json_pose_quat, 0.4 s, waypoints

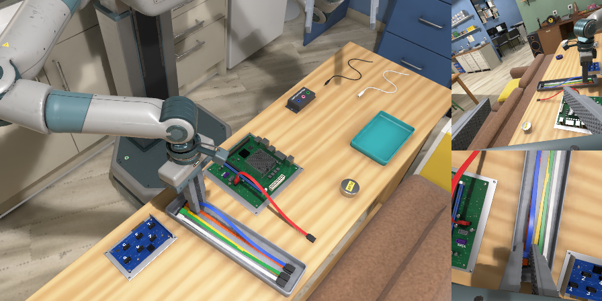R 600 -395 41, 13 1 -99, 13 -99 0, 13. L 630 41 327, 52 -80 -31, -85 -46 -23, 128. Camera 977 -720 832, -43 47 -77, 73 68 2
{"right": {"position": [0.600, -0.395, 0.041], "rotation": [0.003, -0.996, -0.063, -0.066], "gripper": 0.013}, "left": {"position": [0.630, 0.041, 0.327], "rotation": [0.214, 0.658, -0.471, 0.547], "gripper": 0.128}}

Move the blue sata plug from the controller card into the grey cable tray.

{"right": {"position": [0.601, -0.395, 0.042], "rotation": [0.004, -0.996, -0.062, -0.070], "gripper": 0.027}, "left": {"position": [0.630, 0.040, 0.327]}}
